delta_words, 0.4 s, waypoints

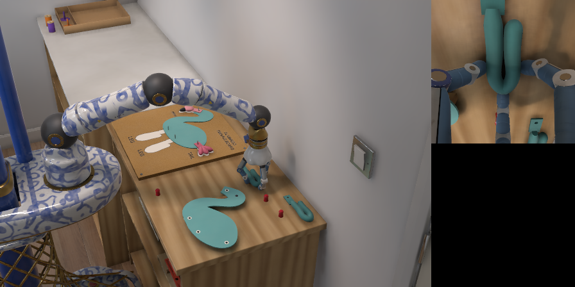R 120 1136 1446, 0 100 0, 99 0 -17, 46, tips 0 -31 146, 27 16 147, -26 15 146. Base. Camera 1151, -1 56 83, 100 2 0

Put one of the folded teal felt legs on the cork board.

R up 2 tipaway 0 close 15t500509497i490493497m509495497 B500500500
